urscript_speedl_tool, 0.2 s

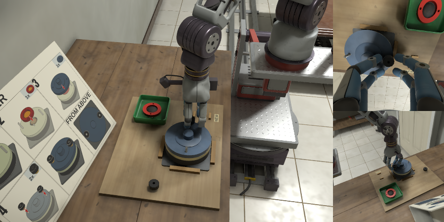R 73 629 661, 0 100 0, 2 0 100, 27, tips 18 -22 147, 18 22 147, -18 17 145, -18 -17 145. Base. Camera 720, 0 67 74, 100 0 0

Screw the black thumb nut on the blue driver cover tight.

speedl(in_tool([0.027, 0.003, -0.002, 0.01, 0.01, -2.17]), a=5)
rq_move(200)
set_thumb([0.000, 0.000, 0.000])
set_index([0.000, 0.000, 0.000])
set_middle([0.000, 0.005, 0.002])
set_ring([0.000, 0.000, 0.000])
set_base([0.000, 0.000, 0.00])
